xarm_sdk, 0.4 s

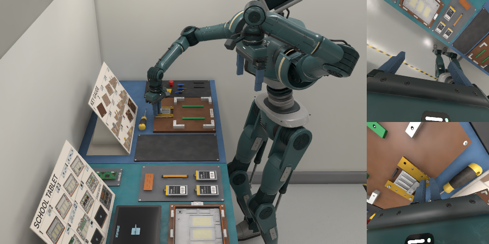R 465 -311 37, 0 0 -100, 83 56 0, 12. L 360 379 521, 0 0 -100, 0 -100 0, 110. Base. Camera 960 1428 1109, -29 -80 -53, -94 34 0
right.set_servo_cartesian([465.0, -310.7, 37.5, -179.9, 0.0, 124.1])
right.set_gripper_position(95)
left.set_servo_cartesian([359.5, 378.7, 521.0, -180.0, 0.0, 0.0])
left.set_gripper_position(850)
base.move(0.0, 0.0, 0.0)

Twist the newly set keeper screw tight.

right.set_servo_cartesian([464.9, -310.6, 33.5, -179.9, 0.0, 175.4])
left.set_servo_cartesian([359.5, 378.6, 521.0, -180.0, 0.0, 0.0])
base.move(-0.1, 0.0, 0.0)
